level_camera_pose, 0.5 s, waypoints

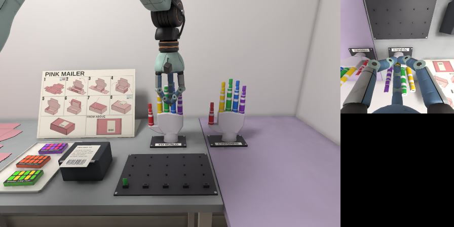R -4 194 630, 1 100 0, -85 0 53, 1, tips 0 -8 146, 7 4 146, -9 5 146. Base. Camera 400, -1 36 93, 100 3 0
R499549408501600500415500553001t500500500i500500500m500500500 B500500500

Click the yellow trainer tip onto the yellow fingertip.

R490535426500600501415500553000t500505498i493498496m506495496
